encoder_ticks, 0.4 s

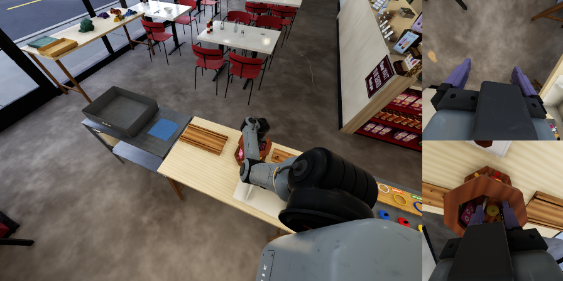R joints 17 16 74 66 70 -77 98, 167 -682 210, 0 0 -100, 88 48 0, 43. L joints -27 15 -20 135 -4 -95 29, 277 169 336, 18 0 -98, 0 -100 0, 94. Torso joints 744. Base. Head -66 55. Camera 190 -66 1067, 24 -52 -82, -91 -41 0
2242,2232,2889,2796,2848,1170,3158,43,1746,2224,1822,3586,2000,962,2381,94,744,0,0,2048,1299,2673

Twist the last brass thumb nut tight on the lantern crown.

2206,2237,2839,2816,2866,1113,3182,44,1745,2225,1821,3586,2000,963,2382,94,745,0,0,2048,1299,2673
